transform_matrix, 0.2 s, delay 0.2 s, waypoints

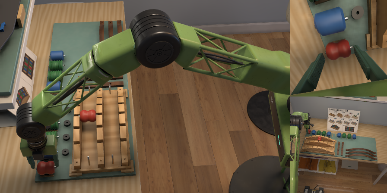R 1011 293 840, 0 -1 -100, -98 -19 0, 72. Base. Camera 605 1011 2001, 5 -68 -73, -100 -9 1
matrix: 0.190 -0.982 -0.001 1.011 -0.982 -0.190 -0.005 0.293 0.005 0.002 -1.000 0.840; gripper: 0.072
base: 0.000 0.000 0.000

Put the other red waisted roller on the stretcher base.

matrix: 0.181 -0.983 0.000 1.010 -0.983 -0.181 -0.005 0.292 0.005 0.000 -1.000 0.831
